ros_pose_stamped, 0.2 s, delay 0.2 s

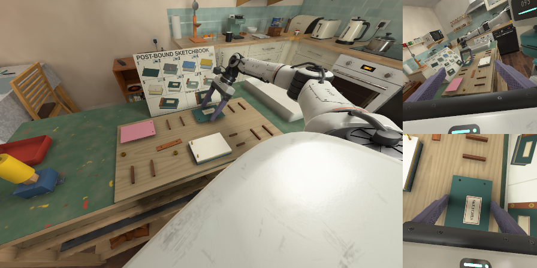R 513 -484 35, 20 47 -86, 92 -38 0, 109. L 439 196 251, -4 -100 -7, -96 6 -27, 128. Base. Head -45 46. Camera 127 -57 461, 49 -49 -72, -70 -71 0
right_pose: {position: {x: 0.5131, y: -0.4838, z: 0.0350}, orientation: {x: -0.802, y: -0.535, z: -0.222, w: 0.146}}
right_gripper: {position: 0.1088}
left_pose: {position: {x: 0.4392, y: 0.1956, z: 0.2512}, orientation: {x: 0.428, y: -0.593, z: 0.535, w: 0.423}}
left_gripper: {position: 0.1280}
base: {forward: 0.0000, left: 0.0000, turn_left: 0.000}
head: {pan: -0.779, tilt: 0.804}

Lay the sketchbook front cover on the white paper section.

right_pose: {position: {x: 0.4991, y: -0.4716, z: 0.0731}, orientation: {x: -0.802, y: -0.535, z: -0.223, w: 0.146}}
right_gripper: {position: 0.0992}
left_pose: {position: {x: 0.4392, y: 0.1956, z: 0.2512}, orientation: {x: 0.429, y: -0.592, z: 0.536, w: 0.422}}
head: {pan: -0.776, tilt: 0.804}
